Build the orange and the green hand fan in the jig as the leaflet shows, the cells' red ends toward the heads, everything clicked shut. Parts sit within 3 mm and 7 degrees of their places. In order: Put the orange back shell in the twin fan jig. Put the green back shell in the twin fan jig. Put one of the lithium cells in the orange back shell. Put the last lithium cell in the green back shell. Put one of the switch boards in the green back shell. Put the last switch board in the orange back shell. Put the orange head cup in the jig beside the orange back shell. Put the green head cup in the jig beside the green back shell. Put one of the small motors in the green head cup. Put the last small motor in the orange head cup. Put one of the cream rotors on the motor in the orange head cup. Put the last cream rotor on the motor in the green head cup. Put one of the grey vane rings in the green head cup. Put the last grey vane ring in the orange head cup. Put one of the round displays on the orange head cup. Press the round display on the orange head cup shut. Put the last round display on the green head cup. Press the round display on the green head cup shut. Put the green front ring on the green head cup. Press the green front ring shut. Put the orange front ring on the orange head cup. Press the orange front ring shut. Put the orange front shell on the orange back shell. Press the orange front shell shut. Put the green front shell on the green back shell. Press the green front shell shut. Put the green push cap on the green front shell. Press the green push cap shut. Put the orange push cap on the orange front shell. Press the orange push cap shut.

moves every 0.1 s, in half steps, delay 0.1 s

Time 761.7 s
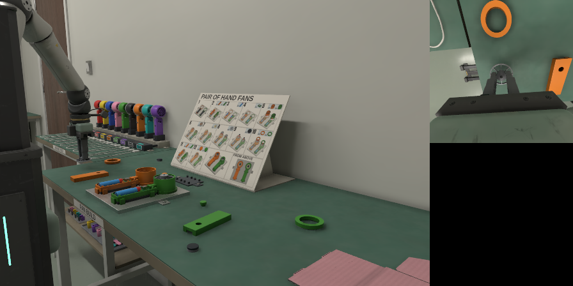C510 R381563549500600501565500424021e367445482

R592470425
R594472423
R594474421
R594476423498500500500
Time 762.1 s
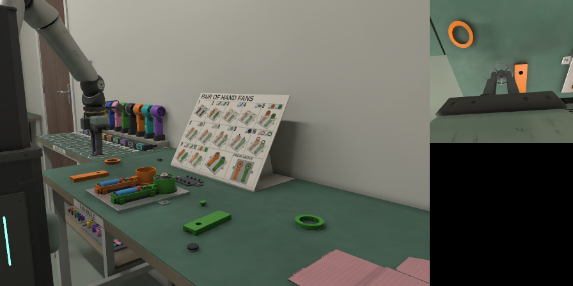C510 R400556533500600501565501424021e375438469

R594478423
R594480423
R596482423
R594486423
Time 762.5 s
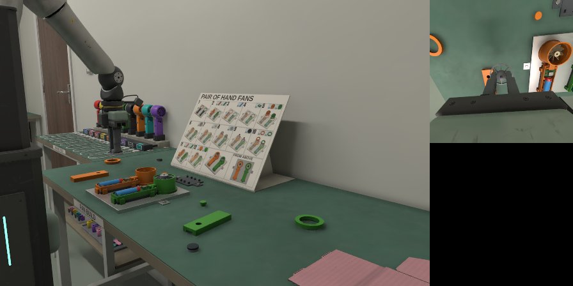C510 R421551516500600500565501424021e381434459

R592494423
R587502430
R569516445
R548526464
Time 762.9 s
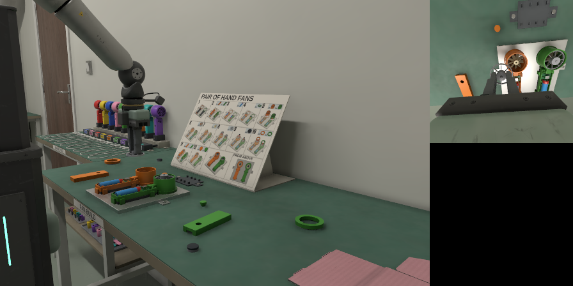C510 R441550499499600500565501424021e387434455

R523528481
R508522494
R500514500
R500508502
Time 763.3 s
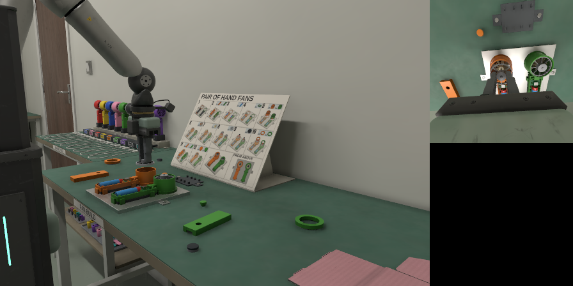C510 R448555494500600500565500424021e391436459

hold
hold
hold
R500506500e508500498
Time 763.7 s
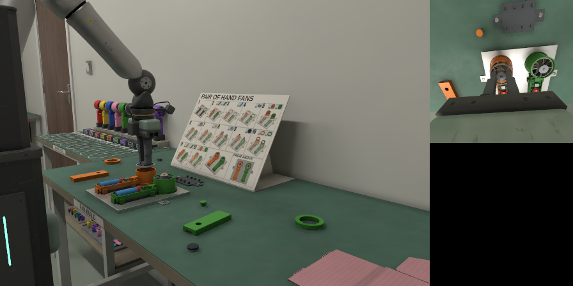C510 R448556494500600500565500424021e391436459

R500512500
R500514498
R498512500
R500510500
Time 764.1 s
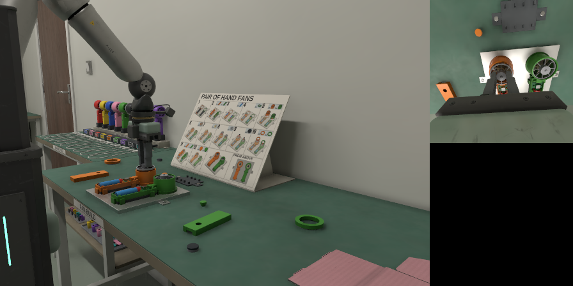C510 R447558494500600500565500424021e393436460

R500508500
R500506500
R500506500
R500508500
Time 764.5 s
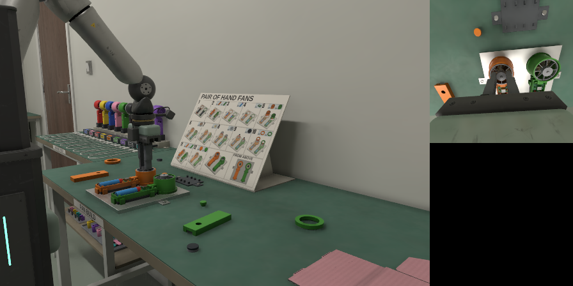C510 R448560494500600500565500424021e393437461

R500508500
hold
hold
R500500500500500500510
